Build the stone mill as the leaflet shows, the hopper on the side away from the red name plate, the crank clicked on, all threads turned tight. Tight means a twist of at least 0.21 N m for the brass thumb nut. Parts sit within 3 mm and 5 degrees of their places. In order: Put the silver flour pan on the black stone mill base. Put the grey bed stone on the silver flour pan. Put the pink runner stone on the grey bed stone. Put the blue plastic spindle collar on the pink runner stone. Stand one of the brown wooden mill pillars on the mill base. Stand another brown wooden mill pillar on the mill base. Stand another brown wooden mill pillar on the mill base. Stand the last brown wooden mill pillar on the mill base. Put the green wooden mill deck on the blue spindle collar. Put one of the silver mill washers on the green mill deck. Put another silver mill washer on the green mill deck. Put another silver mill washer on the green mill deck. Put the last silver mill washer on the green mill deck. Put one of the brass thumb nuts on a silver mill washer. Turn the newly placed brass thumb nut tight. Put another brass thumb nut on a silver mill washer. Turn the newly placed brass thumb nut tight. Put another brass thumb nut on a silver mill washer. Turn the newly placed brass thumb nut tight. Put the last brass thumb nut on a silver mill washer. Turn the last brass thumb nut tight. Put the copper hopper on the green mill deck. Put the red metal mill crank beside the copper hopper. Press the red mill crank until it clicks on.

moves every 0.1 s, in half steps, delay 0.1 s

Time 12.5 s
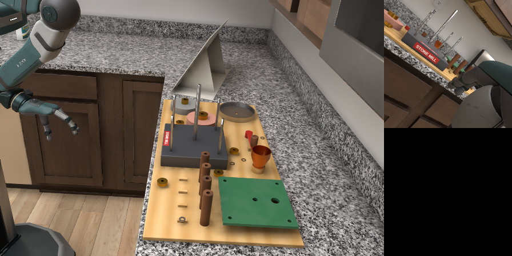C529 R408651497546588489584453472096t515488623i521606624m504606625e419555489

hold
R500502500
R500510500e500510500
R500520500e500522500
R500530500e500532500
R500538500e500538500
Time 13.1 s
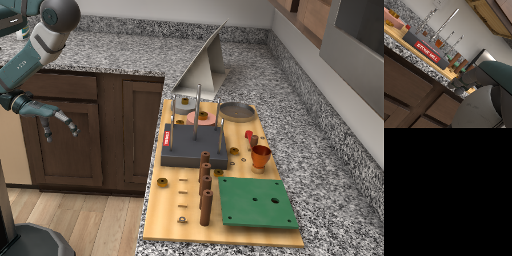C529 R408653496546588489584453472096t515488623i521606624m504606625e419557489

R500548500e498546501
R500552500e498550501
R500550500e498548501
R500542500e500542500
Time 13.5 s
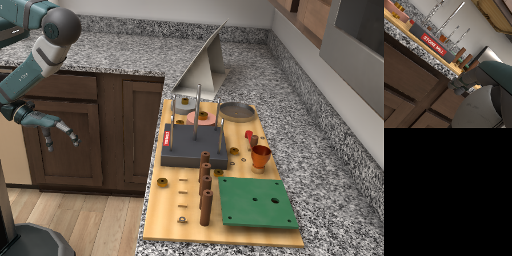C529 R408663497546588489584453472096t515488623i521606624m504606625e419566489

R500538500e500540500
R500540500e500542500
R500544500e500544500
R500544500e500544500
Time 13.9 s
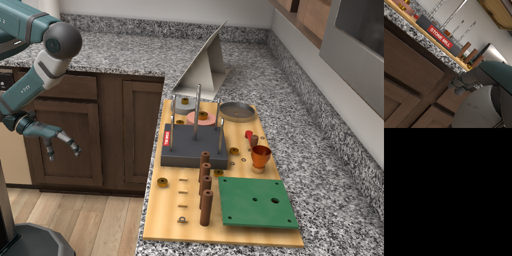C529 R408672497546588489584453472096t515488623i521606624m504606625e419575489

R500542500e500542500
R500538500e500540500
R500540500e500542500
R500544500e500544500
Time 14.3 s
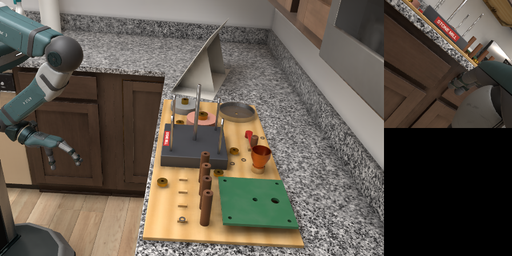C529 R408681497546588489584453472096t515488623i521606624m504606625e419584489

R500546500e500544500
R500542500e500542500
R500544500e500544500
R500542500e500542500
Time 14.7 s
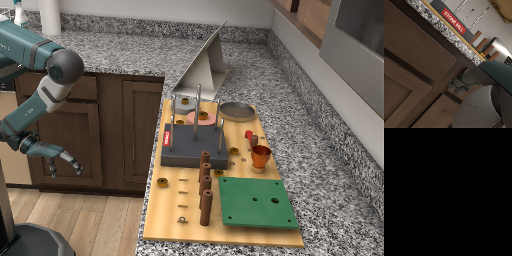C529 R408690497546588489584453472096t515488623i521606624m504606625e419594489

R500540500e500540500
R500538500e500538500
R500538500e500538500
R500536500e500538500
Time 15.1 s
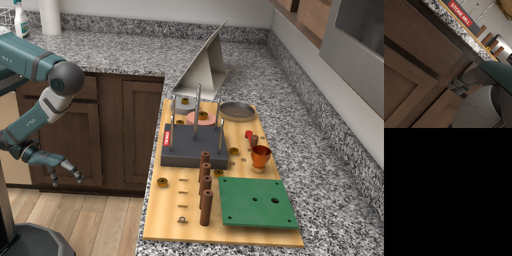C529 R408699497546588489584453472096t515488623i521606624m504606625e419602489

R500540500e500540500
R500538500e500538500
R500532500e502532499
R500520500e502524499
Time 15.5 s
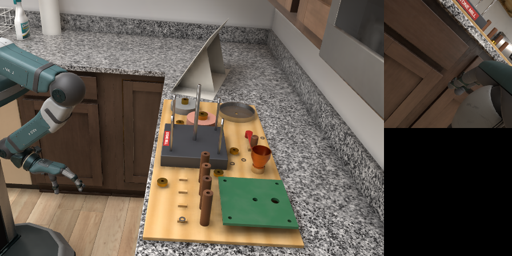C529 R408707497546588489584453472096t515488623i521606624m504606625e419611489

R500510500
hold
hold
hold
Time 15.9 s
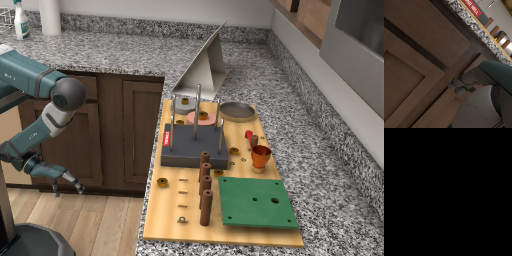C529 R408710497546588489584453472096t515488623i521606624m504606625e419613489

hold
B502500501
B510500506
B525500515
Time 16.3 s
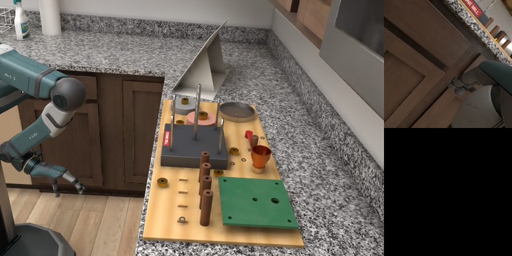C529 R409710497546588489584453473096t515488623i521606624m504606625e419614489

B540501525
B552502532
B558502535
B559502534
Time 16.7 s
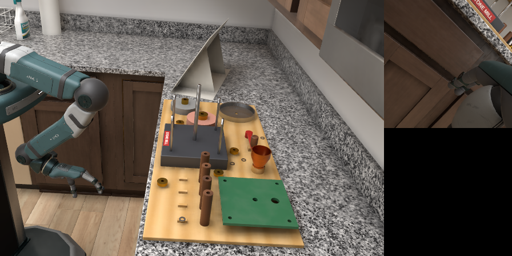C529 R427710498547588493586453479096t515488623i521606624m504606625e435614491

B556502533
B548501529
B536501521
B521500513
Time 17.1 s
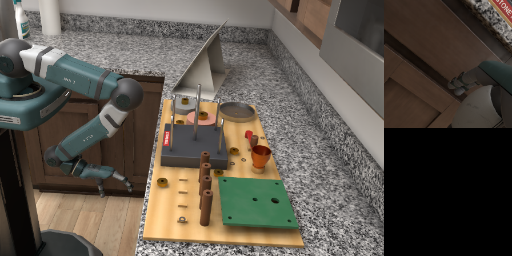C529 R450710502547588497587453487096t515488623i521606624m504606625e459614496

B507500503
B500500493
B499500483
B500500474
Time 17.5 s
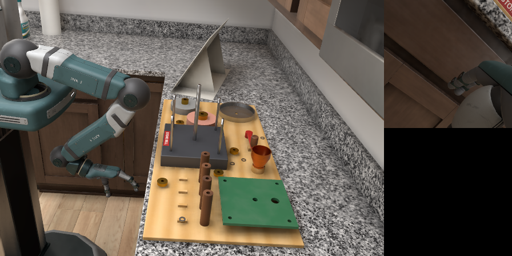C529 R453710502547588497587453487096t515488623i521606624m504606625e465614497

B500500465
R500500498 B500500457
B501500450
B501500443
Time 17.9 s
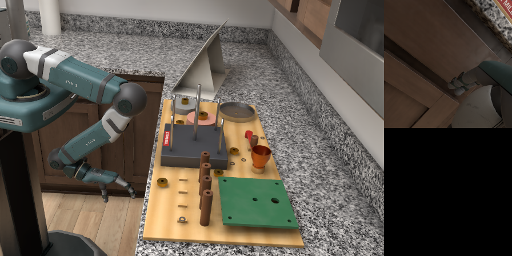C529 R452710492547588492585453478096t515488623i521606624m504606625e463614488

B501500436
B500500430
B500500425
R499500498 B501500421
